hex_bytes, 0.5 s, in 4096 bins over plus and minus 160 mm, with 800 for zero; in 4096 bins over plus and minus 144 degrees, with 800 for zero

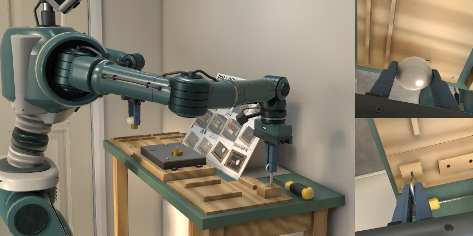R 246 399 1352, 0 100 1, -39 -1 92, 7. L -154 387 1893, -1 100 0, 38 0 -92, 51. Base. Camera 477, 0 20 98, 100 0 0

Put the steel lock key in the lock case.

7FB803809800800800FFF87DDA87338008008009F9800800800
